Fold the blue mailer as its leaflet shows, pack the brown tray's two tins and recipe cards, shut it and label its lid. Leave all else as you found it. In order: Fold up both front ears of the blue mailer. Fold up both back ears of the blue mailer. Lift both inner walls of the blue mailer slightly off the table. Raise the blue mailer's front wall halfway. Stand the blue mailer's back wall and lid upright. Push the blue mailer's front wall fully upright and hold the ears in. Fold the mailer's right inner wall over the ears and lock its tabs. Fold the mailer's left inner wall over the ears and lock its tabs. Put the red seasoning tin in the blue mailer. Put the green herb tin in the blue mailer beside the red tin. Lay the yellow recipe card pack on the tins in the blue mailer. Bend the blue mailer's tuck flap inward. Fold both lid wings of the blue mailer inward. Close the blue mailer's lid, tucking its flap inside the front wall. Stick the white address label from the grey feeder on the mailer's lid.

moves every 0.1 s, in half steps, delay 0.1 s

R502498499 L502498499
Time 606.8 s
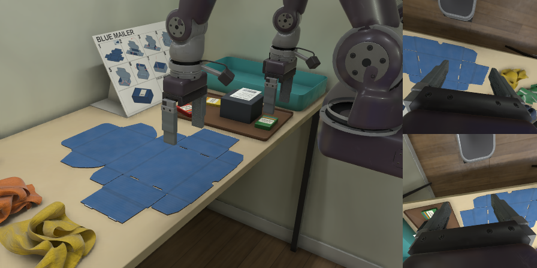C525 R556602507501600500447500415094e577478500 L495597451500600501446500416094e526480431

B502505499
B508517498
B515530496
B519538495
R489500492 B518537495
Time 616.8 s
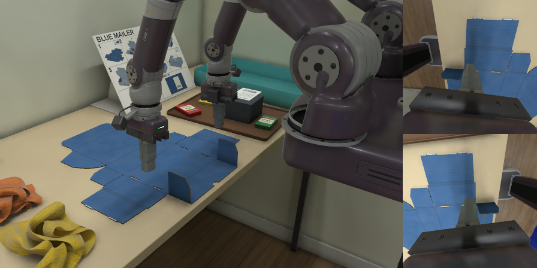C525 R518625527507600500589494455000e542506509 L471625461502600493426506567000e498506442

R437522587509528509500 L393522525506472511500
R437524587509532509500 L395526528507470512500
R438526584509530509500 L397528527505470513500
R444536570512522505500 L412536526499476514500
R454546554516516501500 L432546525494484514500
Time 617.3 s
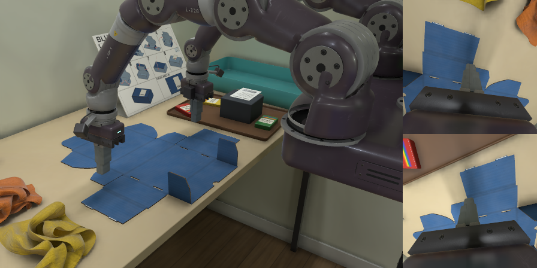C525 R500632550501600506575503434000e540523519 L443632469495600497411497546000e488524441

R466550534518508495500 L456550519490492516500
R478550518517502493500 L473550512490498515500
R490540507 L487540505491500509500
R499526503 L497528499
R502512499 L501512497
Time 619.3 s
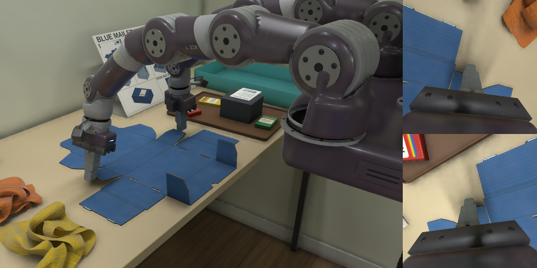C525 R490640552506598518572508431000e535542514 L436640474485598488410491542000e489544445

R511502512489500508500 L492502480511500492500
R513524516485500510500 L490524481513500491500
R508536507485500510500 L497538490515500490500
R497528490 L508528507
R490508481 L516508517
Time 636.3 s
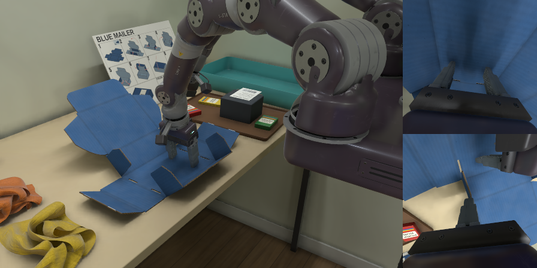C525 R484625533467594492445474421000e542520513 L494644507514597522418500557066e508533460

R543526466492496489500
R537530472493496488500
R533530476493496488500
R533526476490496485500
R526524480491498487500
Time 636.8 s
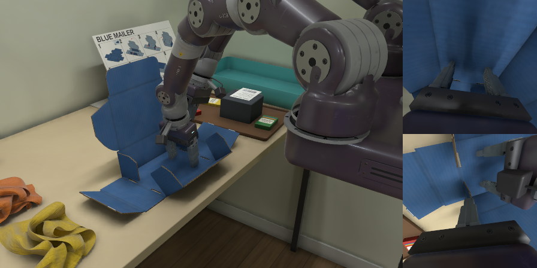C525 R495628525475596485445474420000e543518512 L494644507514597522418499557066e508533460

R512522489496498493500
R507520492
R508518494
hold
hold
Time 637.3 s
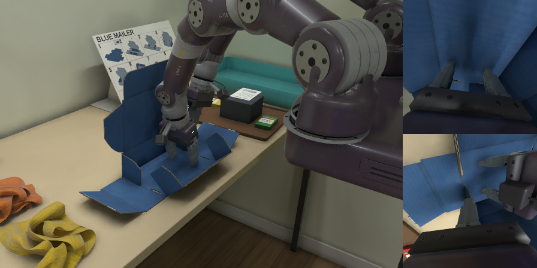C525 R497630523479596482446473420000e543519512 L494644507514597522418499557066e508533460

L492484480500500500492
L482450462498500501487
L474424450496500502500
R508516494 L478426437491500505495
L481430429487500509500
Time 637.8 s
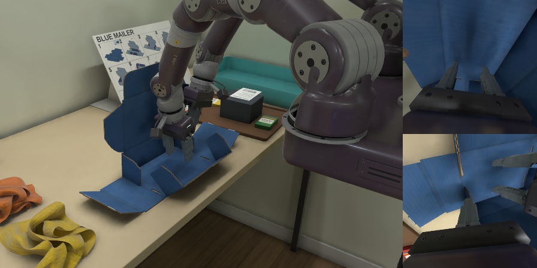C525 R497630523479596482446473420000e543519512 L490636500514597521418499557053e506523456

L480438423485500510500
L481450417484500508500
L484464409484500508500
L486478404482502509500
L486488405484500508500
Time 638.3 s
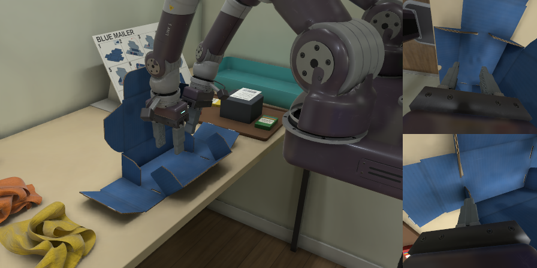C525 R497630523479596482446473420000e543519512 L485621479505599510418499557048e505504446

L489506424488500507500
L493522452491500505500
L497518477
hold
L502500499
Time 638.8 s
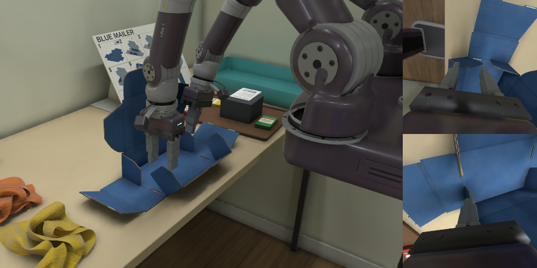C525 R497630523479596482446473420000e543519512 L482623463501600501418500557048e503502442

L502500499
hold
hold
L495508503
L489514506
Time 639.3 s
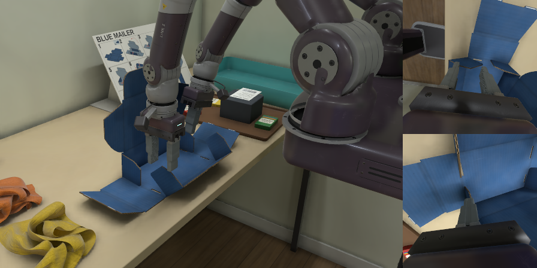C525 R497630523479596482446473420000e543519512 L482623463500600500418500557048e503502442

L486512507
L483506511
L478504514
L474506518
L474508518
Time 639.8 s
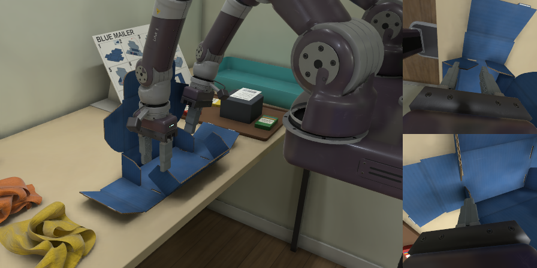C525 R497630523479596482446473420000e543519512 L478625466501600500418500557049e501506443

L475510518
L474514516
L476516515
L476520515
L481524515
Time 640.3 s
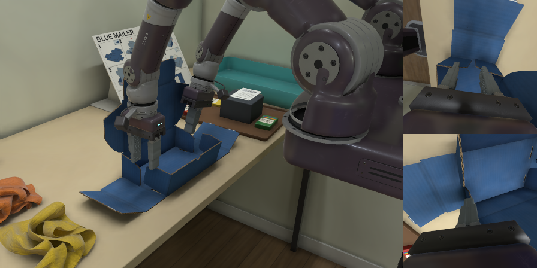C525 R497630523479596482446473420000e543519512 L471627470501600500418501557048e498511444

L494520514
L508516511
L512514510
L510514506500502500500
hold
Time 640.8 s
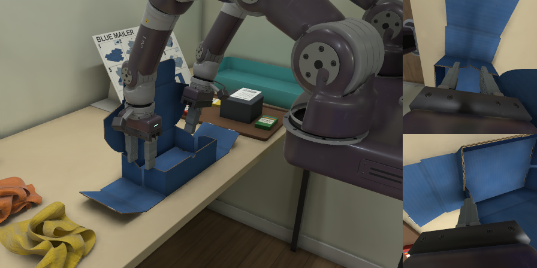C525 R497630523479596483445474420000e543519512 L468629474500600500417500556047e497515446

hold
hold
R515476494
R529436494
R553422502
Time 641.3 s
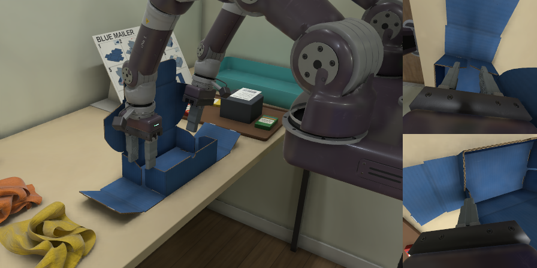C525 R499627522480596482445474421000e544517512 L469629474500600500418500557047e498515446

R573440502
R553468502
R519488501
R503500501
hold
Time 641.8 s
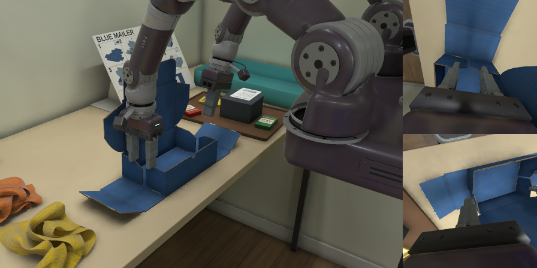C525 R511616522480596482445474421000e552503511 L469629475500600500418499557047e498515446

hold
R507502510504502498500
R521510536513506495500
R539520570527510495500
R555524600538512496500
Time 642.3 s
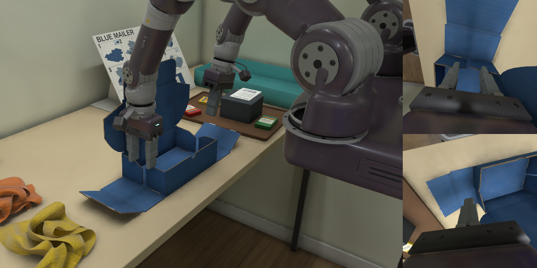C525 R514618528482598488443480421000e553503512 L469629475500600501418499557047e498515446

R560518618546512501500
R550508621549510511500
R534496608546506523500e532506531
R521488584538502534500e535504531
R506482551524496542500e536504533
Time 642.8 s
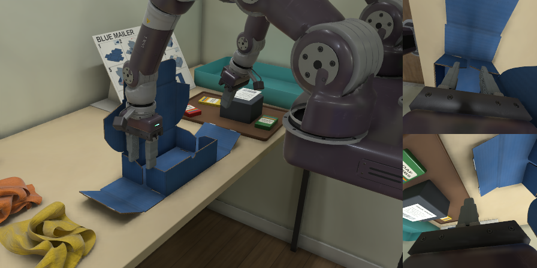C525 R525621556472592527437504423000e559504520 L469629475499600501418499557047e498515446

R492476523512492541500e534508525
R486476499504490538500e530506518
R488478486499492532500e523506513
R493484486496496522500
R497494490
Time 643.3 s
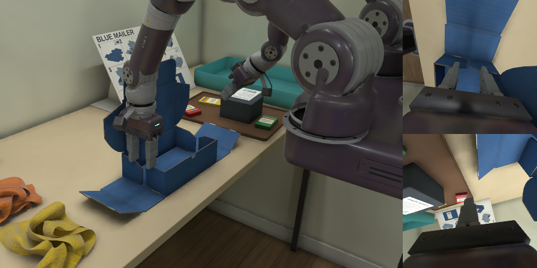C525 R523615559442576530443488419000e567505526 L469629475499600500418499557047e498515446

R498498496499498503500
hold
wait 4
R501498497
hold
hold
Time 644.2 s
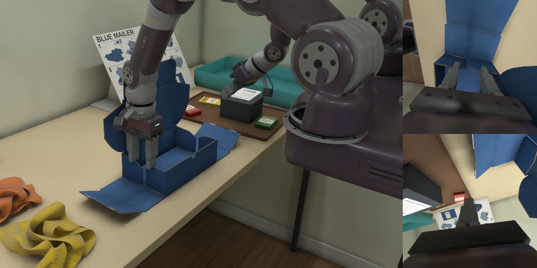C525 R523615559440575529444486419000e568505527 L469629475500600500418499557047e498515446

hold
R497540490493500495500 L504514495
R496580484484498490500
R494594480480498488500 L504516495
R495586482483500489500
R495572482490500494500
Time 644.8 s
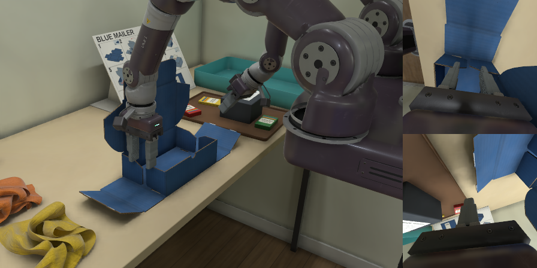C525 R522628556444580521443481420000e564515530 L469629475499600501418499557047e498515446

R492552481497500499510
R484512474493500504508
R475476466487500509500
R472464460481498515500
R473470462474498518508
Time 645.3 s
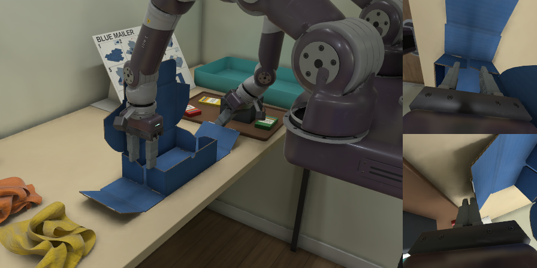C525 R519637551444582513443474422005e561522531 L469629475499600500418499557047e498515446

R476482467472500519500
R480496470475500518500
R485518476486498512500
R488538481496498505497
R490542485
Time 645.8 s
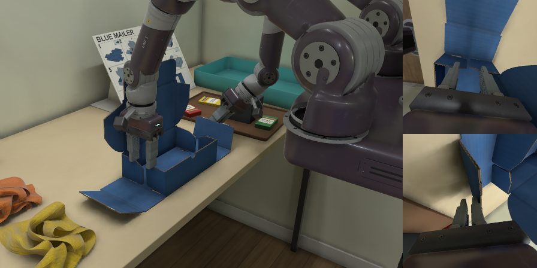C525 R513634543433574497449451430013e561524534 L469629475499600501418499557047e498515446

R493532488
R497518490500500500504
hold
hold
R499502494499500498517
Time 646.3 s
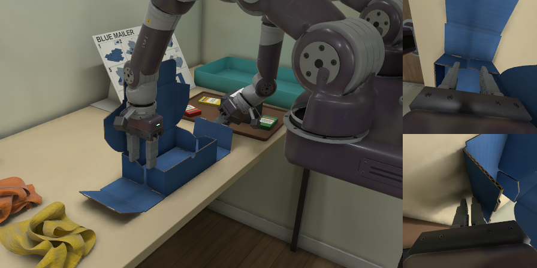C525 R512641542432573497450450430012e559531533 L469629475499600501418499557047e498515446

R500494496
R501482497500498500525
R497470495
R492466489496500502517
R484466479494500505500 L503516494
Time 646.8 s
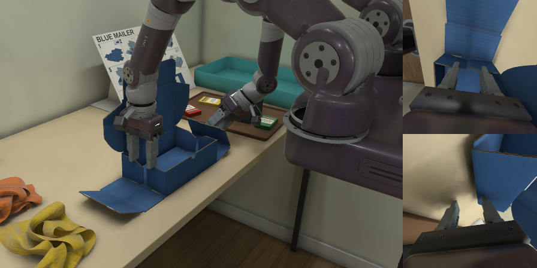C525 R512638542432573496450450430052e560528533 L469629475500600500418500557049e498515446

R477468469490500507508
R468472456484500513500
R460476444479500516503
R451478433479498516500
R448476428482498514495
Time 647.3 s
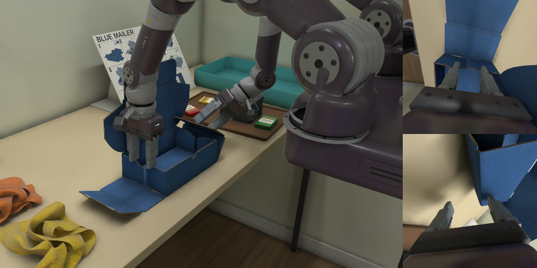C525 R506630533426566488454438437079e557524530 L469629475499600501418499557047e498515446

R458484438492498506500
R470492457504500498490
R479498468511500492500
R482502475516500487493
R486506482523500483500
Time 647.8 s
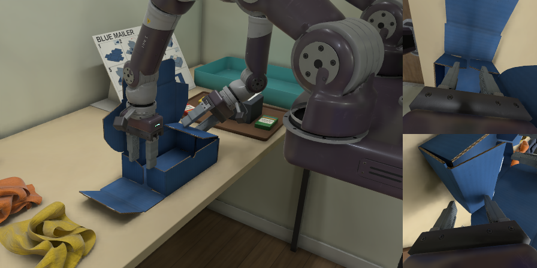C525 R497627520423563485457433440064e549522521 L469629475499600501418499557047e498515446

R491508487528500481500
R495510491525498482500
R498512492519500485496
R499516494516500487500
R498518492514500488495
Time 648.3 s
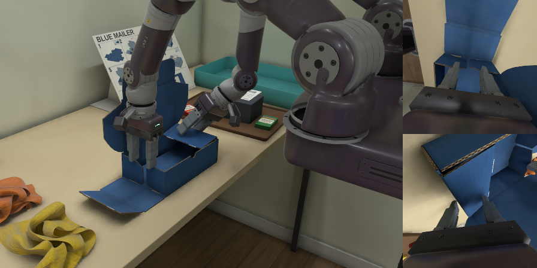C525 R494629517434575501448456427055e543517510 L469629475499600501418499557048e498515446

R497518495514500488500
R497520495514500488495
R497522495514500488500
R497524495512498489495
R495522496512498489500
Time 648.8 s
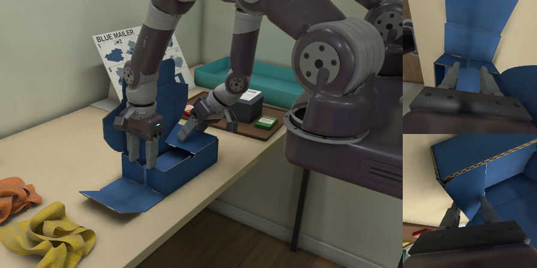C525 R495632517443581514443474422048e540518504 L469629475499600501418499557048e498515446

R498520496512500489495
R499520498514500488500
R498520496514500488494
R499520498514500488500
R499520498514500488500
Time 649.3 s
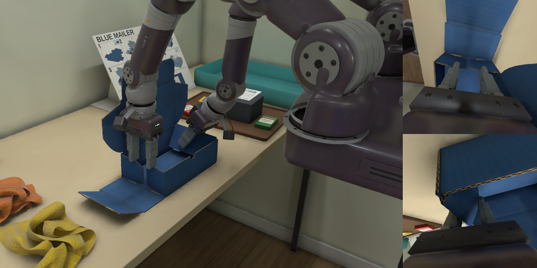C525 R495637518452584525442490419037e537521498 L469629475499600501418499557047e498515446

R499516498
R496510497502500499497
hold
R497504499500500500490
R501504502
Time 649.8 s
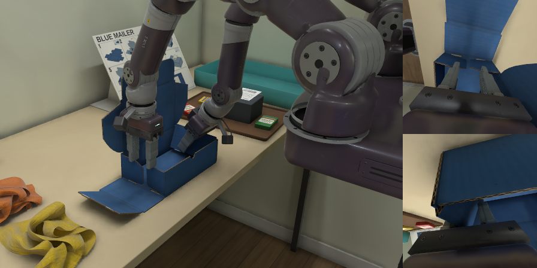C525 R495639518457585531442500419036e535523496 L469629475499600501418499557048e498515446

R499498498 L497500499500500500500
R497498499500500500493
hold
R503498501
hold
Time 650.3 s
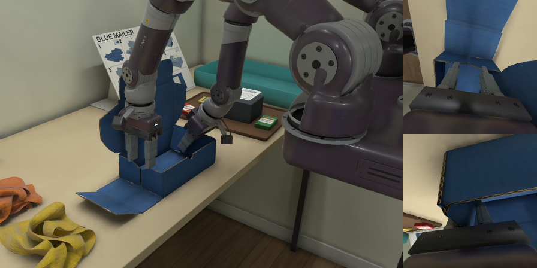C525 R495639518456585530442499418028e535523496 L468629475499600501418499557048e498514446

hold
hold
hold
hold
hold
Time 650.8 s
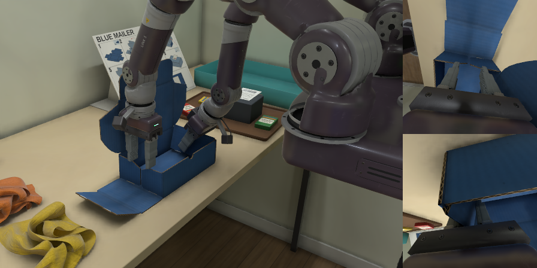C525 R495639518456585530442499418027e535523496 L468629475499600501418499557048e498514446

hold
R500500500502502499506 L504502498
R501500502504502500490 L504504498
R506500508504502500500 L504506498
R511500512504502498490
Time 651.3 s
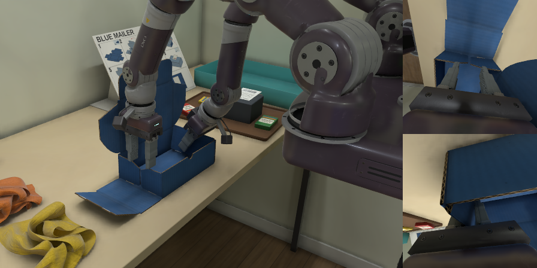C525 R495639518457585531442500419023e535523496 L468629475499600501418499557048e498514446

R507500510504502498490
R505500504505500497500
R504500503505500497500
R504498503505502497493
R504498503507502496500
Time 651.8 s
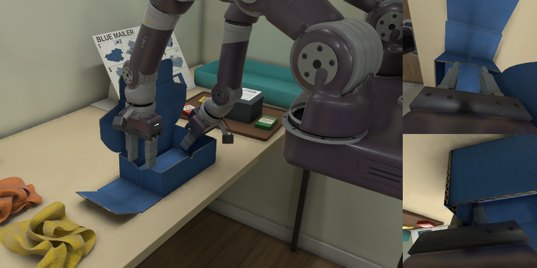C525 R496639519457585532442502419018e535523496 L468629475499600501418499557048e498515446

R504500503
hold
hold
hold
hold
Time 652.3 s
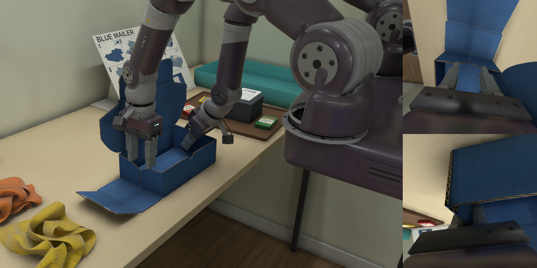C525 R496639520458585533442503419016e535523496 L468629475499600500418499557048e498515446

hold
hold
hold
hold
hold
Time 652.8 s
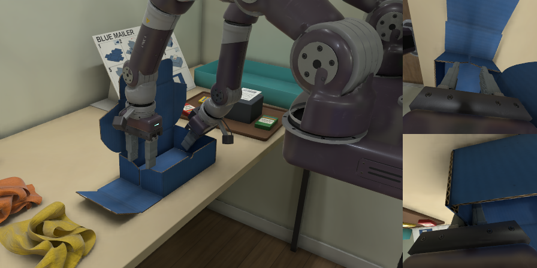C525 R496639520459585534442504419015e535523496 L468629475499600500418499557048e498515446

hold
hold
R502502504504502498500
R503504505505502497500 L504506498
R505506504505502497500
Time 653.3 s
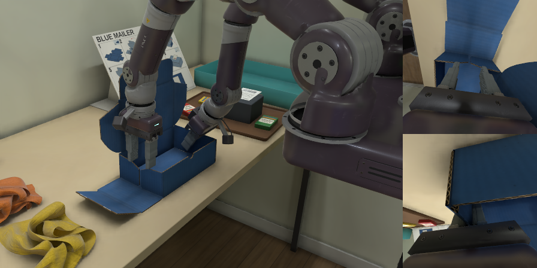C525 R496640520459585534442504419015e535524496 L468629475499600500418499557048e498515446

R505506504505502497510
R505508506504502498504
R506510508
R507514510
R507514510
